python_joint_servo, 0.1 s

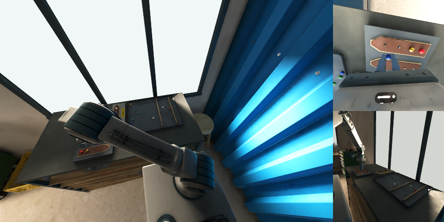R joints -63 53 -13 80 14 48 33, 404 499 81, 0 0 -100, -22 98 0, 14. Torso joints 543. Base. Camera -2 132 770, 62 -15 -77, -24 -97 0
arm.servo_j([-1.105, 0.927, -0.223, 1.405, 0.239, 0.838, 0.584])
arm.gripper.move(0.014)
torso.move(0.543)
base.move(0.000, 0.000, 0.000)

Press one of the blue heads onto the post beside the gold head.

arm.servo_j([-1.149, 0.972, -0.226, 1.340, 0.247, 0.858, 0.632])
arm.gripper.move(0.000)
